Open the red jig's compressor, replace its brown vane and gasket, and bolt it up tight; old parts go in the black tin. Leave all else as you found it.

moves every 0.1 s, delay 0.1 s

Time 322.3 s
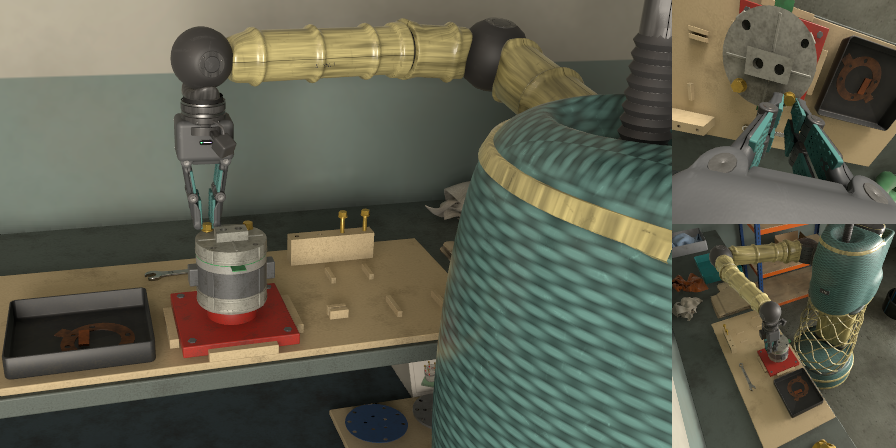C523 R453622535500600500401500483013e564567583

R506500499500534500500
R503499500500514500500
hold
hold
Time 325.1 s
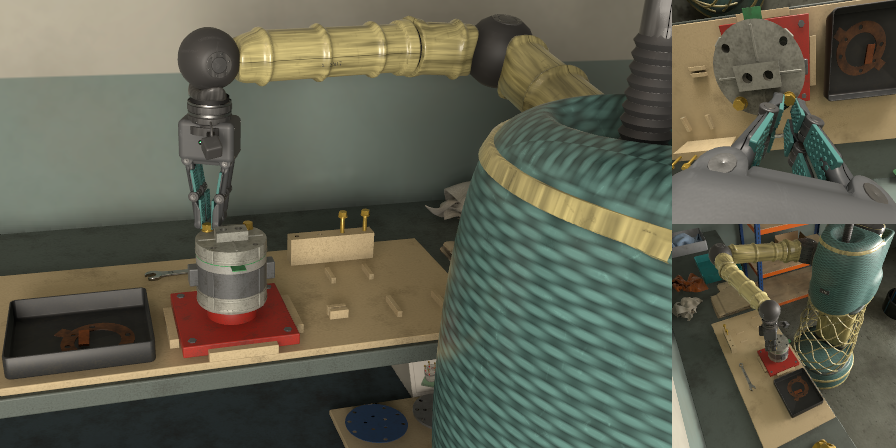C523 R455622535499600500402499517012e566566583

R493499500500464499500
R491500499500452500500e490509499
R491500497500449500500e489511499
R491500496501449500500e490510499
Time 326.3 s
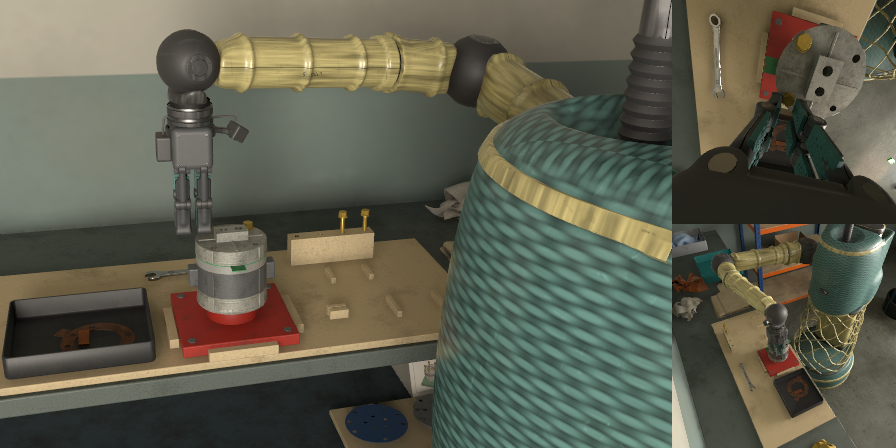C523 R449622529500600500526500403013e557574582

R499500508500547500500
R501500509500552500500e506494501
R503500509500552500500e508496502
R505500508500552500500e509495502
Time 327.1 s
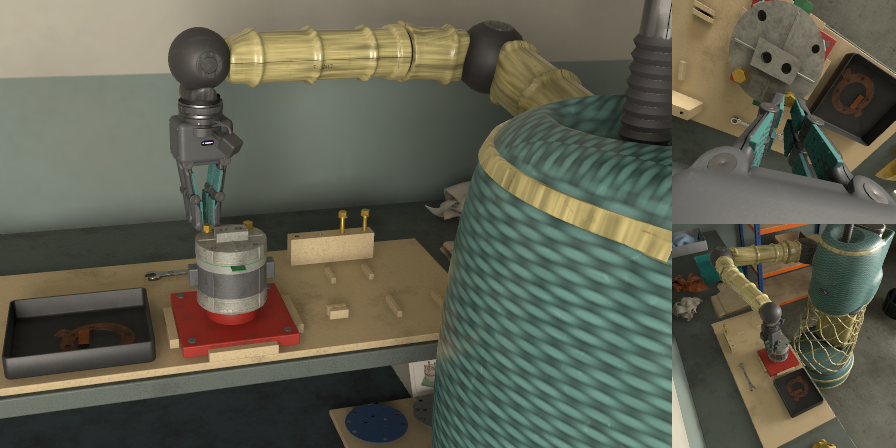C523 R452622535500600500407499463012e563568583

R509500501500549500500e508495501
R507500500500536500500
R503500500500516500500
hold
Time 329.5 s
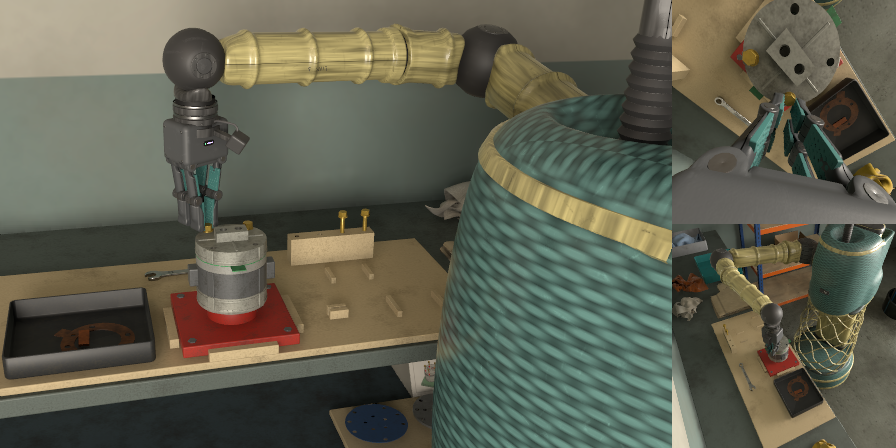C523 R450622534500600500426500433012e561570583

R509499503500551500500e510496502
R509499501499550500500e509493501
R509499499499549500500e509492501
R505499499500530500510
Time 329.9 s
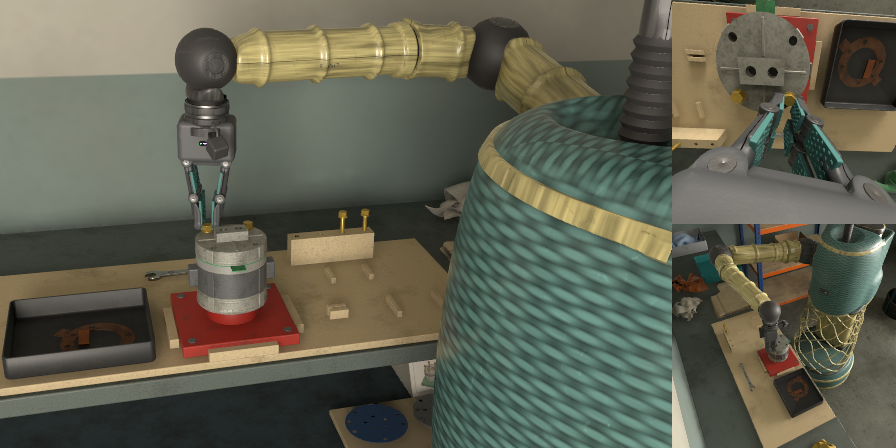C523 R454622535499600500400499504012e565567583

R498499500500491499507
R493499500500461499500
R491501499500451499500e490509499
R491500497500449500500e490511499
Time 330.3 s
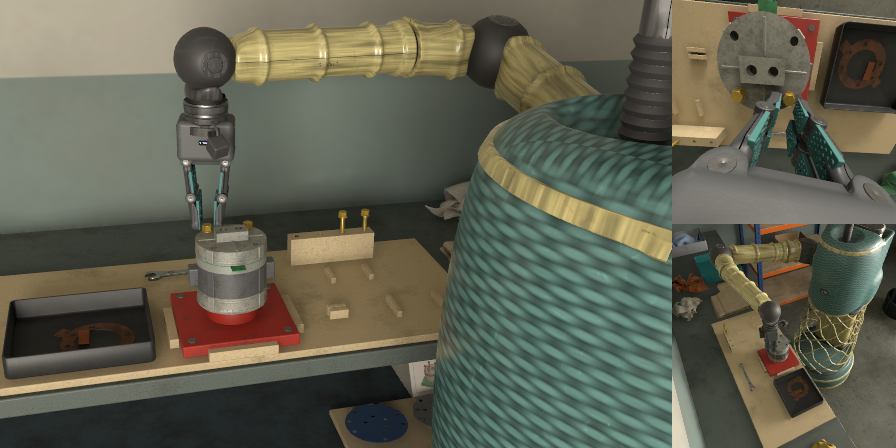C523 R453622535500600500401500483019e565566583

R491500495500449500500e491509499
R492500494501449500500e490506498
R494500493501449500500e490507498
R496500491500449500500e493507499
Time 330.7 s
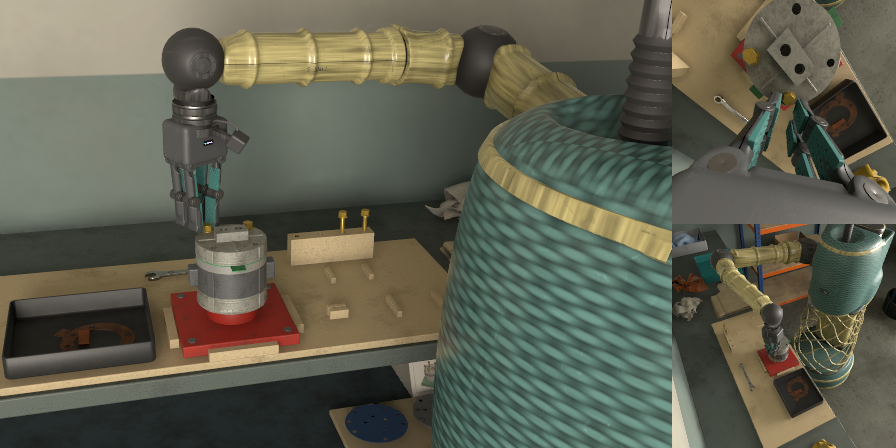C523 R449622533500600500442500418019e561570582

R497500490500449500500e494505499
R499500490501448500500e494506499
R500500491501452500488e497506500
R500500498500487500500e499502500
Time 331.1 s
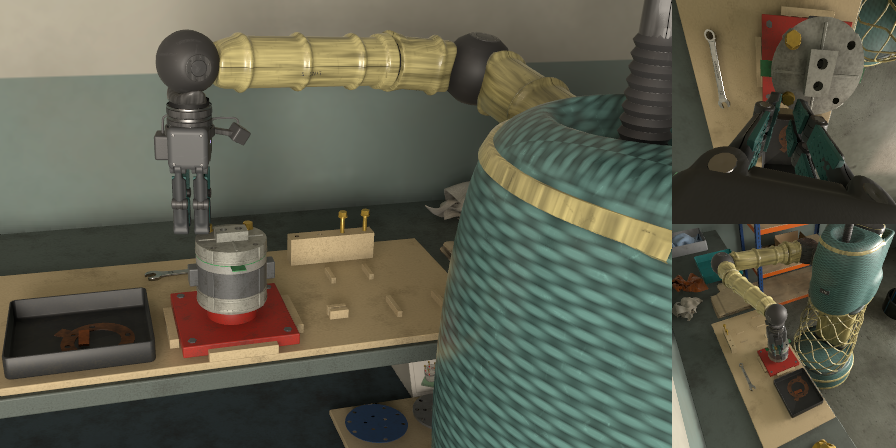C523 R449622529500600500516500401019e558573582

R499499505500528500500
R500499508500548500500
R502499509499552500500e506495501
R504499508499552500500e508497502
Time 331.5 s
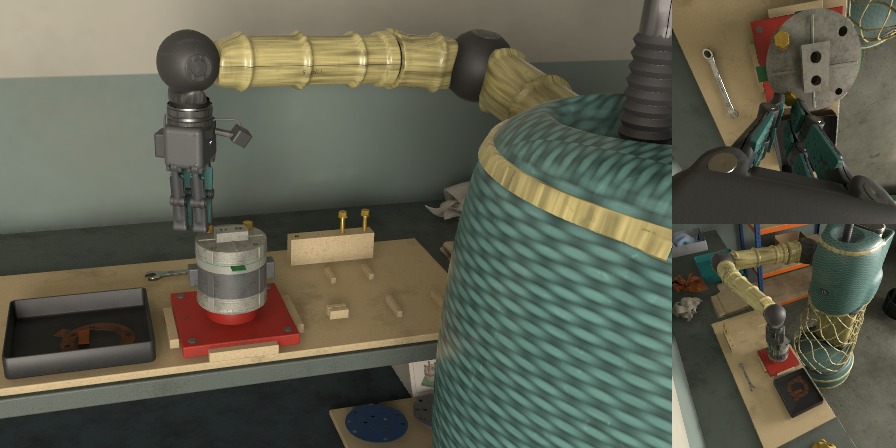C523 R449622531500600500477500403012e558572582

R505499507500552500500e509494502
R507499506500551500500e508492501
R508499504500550500500e509492501
R508499503500549500500e509492501
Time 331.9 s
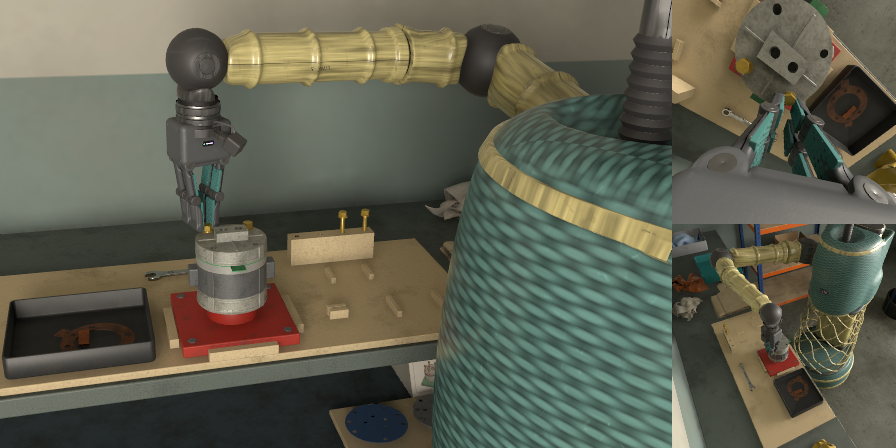C523 R451622535499600500415499448012e562570583

R509499501500549500500e508493501
R509499499499549500500
R506499499499534500500
R503499499500514499500
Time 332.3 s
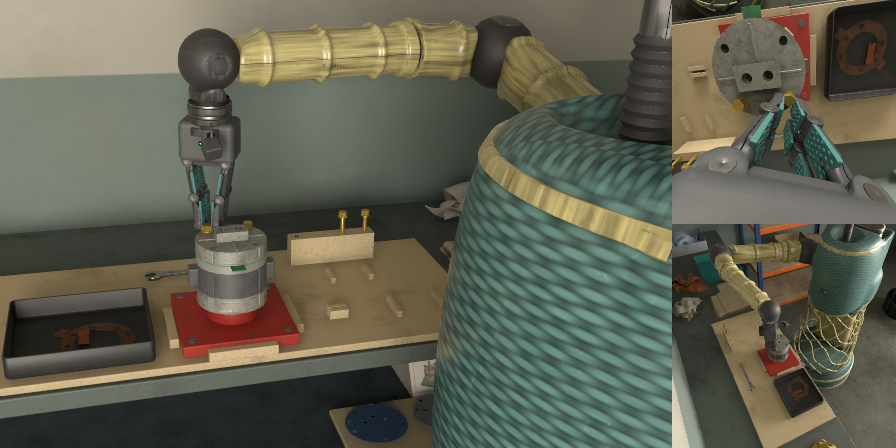C523 R455622535499600500402499517012e566566584

hold
R500499499
R500499499499499500510
R497499500499485500507
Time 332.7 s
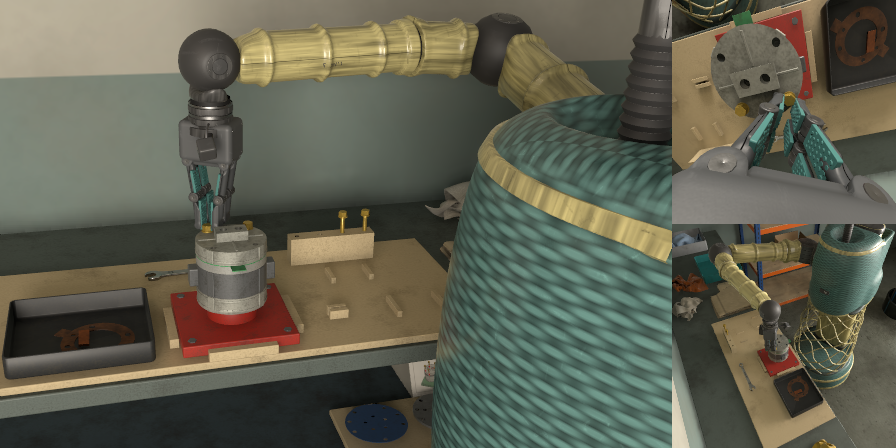C523 R455622535500600501403500523012e566565583

R493499500500465500500
R491500499501453500500e490509499
R491500497501450500500e490510499
R491500496500451500500e491509499
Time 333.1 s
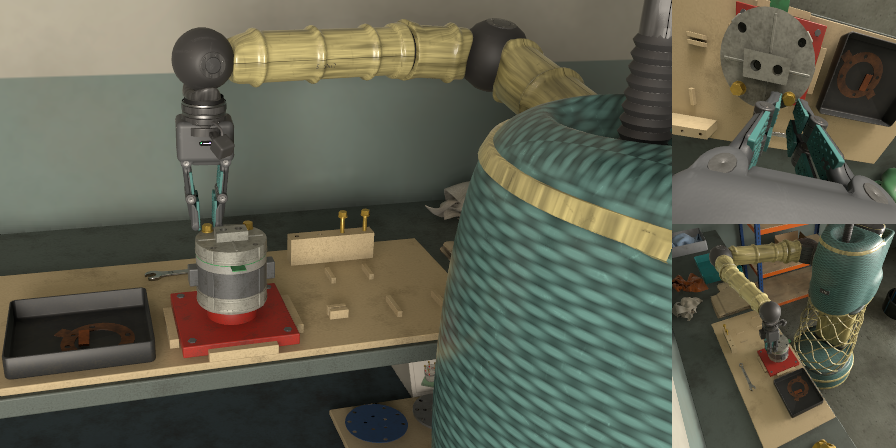C523 R452622535500600500405500470019e564568583

R492500495500450500500e489508498
R493500493501449500500e490506498
R495500491501448500500e491506498
R497500490501448500500e493508499
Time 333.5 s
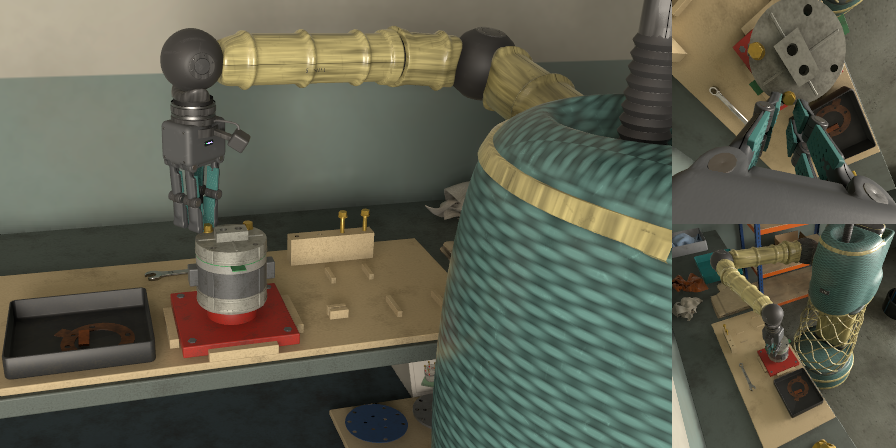C523 R449622532500600500453500412019e560571582

R498500491500449500500
R500500491500449500500
R501500495501472500488
R500500502500515500500
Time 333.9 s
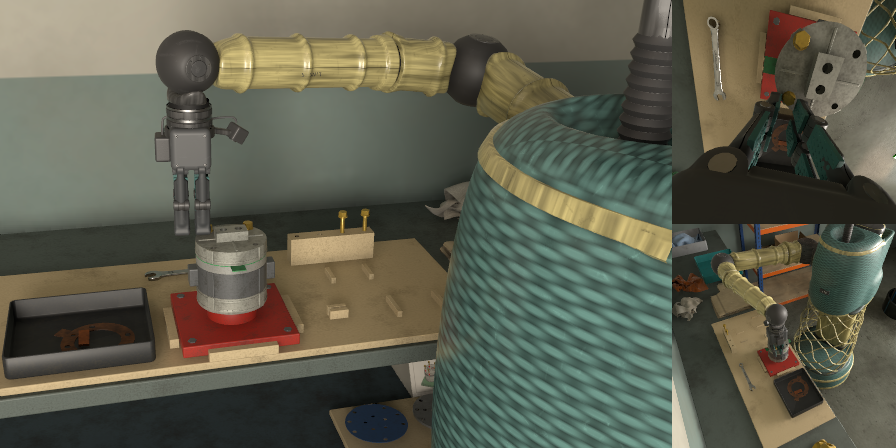C523 R449622528500600499525499403019e557574582

R499499508499544500500e504498501
R501499509500552500500
R503499508500551500500
R504499507500551500500
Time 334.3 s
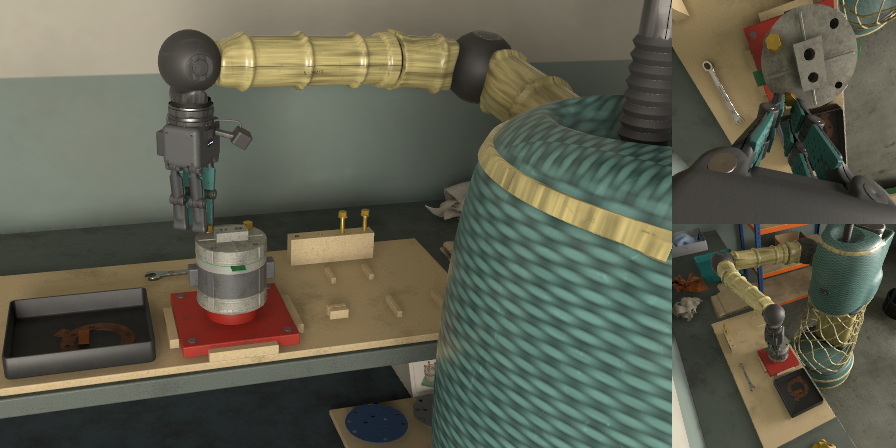C523 R449622532500600500464500407012e559572582

R506499506500551500500e509494502
R507499505500551500500e509496502
R508499504499551500500e510495502
R509499502499551500500e509492501
